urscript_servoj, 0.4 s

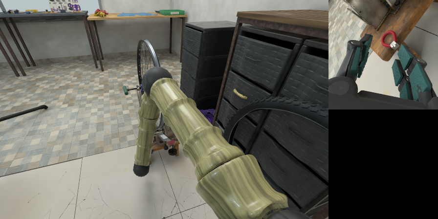R joints 101 11 11 105 25 68 51, 768 -303 192, 75 -41 -52, -62 -20 -76, 48. Torso joints 175. Base. Head -33 36. Camera 124 -48 1040, 68 -44 -59, -54 -84 0
servoj([1.7559, 0.1904, 0.1890, 1.8373, 0.4389, 1.1870, 0.8880])
rq_move(146)
set_torso([0.175])
set_base([0.000, 0.000, 0.0000])
set_head([-0.5740, 0.6261])

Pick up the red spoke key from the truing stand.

servoj([1.6691, 0.2549, 0.1694, 1.8520, 0.1765, 1.4551, 1.1485])
set_base([0.000, 0.000, 0.0003])
set_head([-0.5721, 0.6270])
